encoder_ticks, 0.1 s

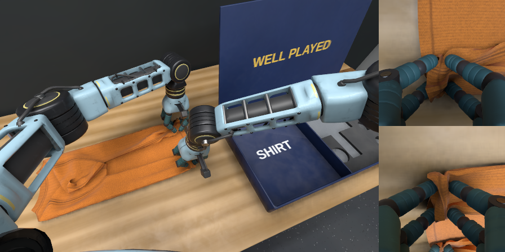R joints 95 14 -116 107 -102 55 162, 385 36 820, 12 17 -98, -44 89 10, 11, tips 18 -13 131, 19 15 131, -19 14 131, -19 -12 131. L joints 69 18 -78 68 77 -95 -16, 505 94 821, -20 2 -98, -43 90 10, 7, tips 19 11 131, 19 -12 131, -19 -17 131, -19 11 132. Torso joints 669. Base. Head 6 54. Camera 126 7 1358, 58 6 -81, 10 -100 0
3132,2203,723,3268,892,2678,3888,11,18,-13,131,19,15,131,-19,14,131,-19,-12,131,2832,2257,1157,2818,2927,968,1867,7,19,11,131,19,-12,131,-19,-17,131,-19,11,132,669,0,0,2048,2113,2667

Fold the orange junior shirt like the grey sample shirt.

3129,2195,725,3264,891,2679,3893,4,18,-9,131,19,11,131,-19,9,131,-19,-7,131,2828,2265,1157,2826,2928,966,1867,0,19,6,131,19,-7,131,-19,-12,131,-19,5,131,668,0,0,2048,2113,2666
